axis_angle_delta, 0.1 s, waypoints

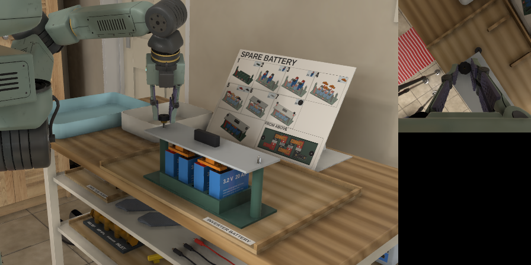R 586 14 172, 20 29 -94, 82 -57 0, 26. Base. Camera -85 -820 471, 65 69 -31, 73 -68 2

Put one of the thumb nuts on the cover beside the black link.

position: 0.0 0.0 -0.4; rotation: 0.60 -0.48 0.63 0.7; gripper: 1.5
base: 0.0 0.0 0.0
